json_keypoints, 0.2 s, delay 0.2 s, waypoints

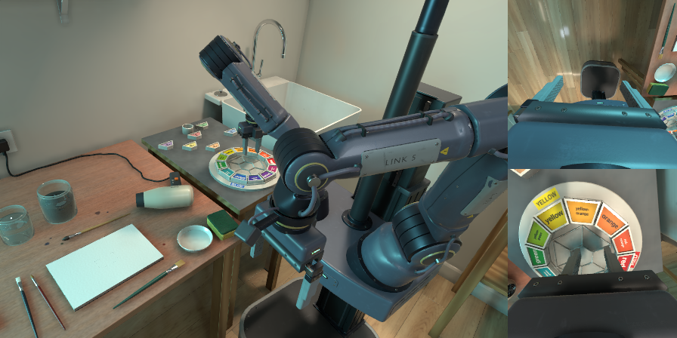R -8 -502 63, 0 1 -100, -98 19 0, 44. L 427 126 278, 0 0 -100, 0 -100 0, 110. Base. Camera 715 363 720, -55 -63 -55, -79 60 10
{"right": {"points": [-8.3, -502.8, 183.5, 22.8, -508.0, 63.4, -39.7, -496.1, 63.5]}, "left": {"points": [427.7, 126.4, 397.9, 427.4, 61.5, 277.9, 427.5, 191.5, 277.9]}, "base": [0.0, 0.0, 0.000]}

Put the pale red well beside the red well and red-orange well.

{"right": {"points": [9.5, -565.3, 184.1, 40.4, -557.9, 64.1, -21.5, -572.4, 64.1]}, "left": {"points": [427.4, 126.0, 398.5, 427.3, 60.9, 278.6, 427.4, 190.9, 278.5]}, "base": [-0.1, -0.1, 0.001]}
